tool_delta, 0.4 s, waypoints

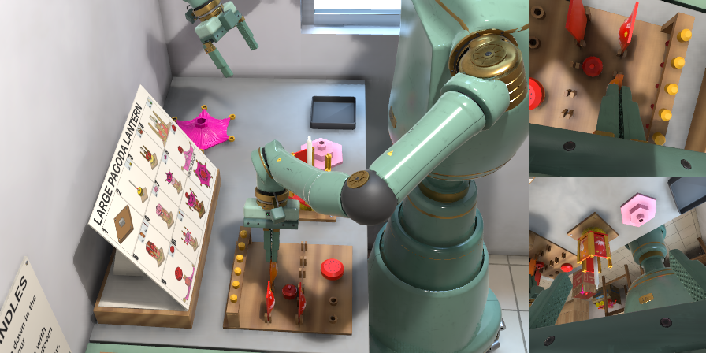R -106 924 1348, 47 85 -24, 48 -2 88, 110. L -43 1123 912, -5 93 -37, -100 -1 10, 2. Base. Camera 1220, -4 70 71, 100 5 0

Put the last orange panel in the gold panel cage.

R500500500 L513498450500500500499 B500500500
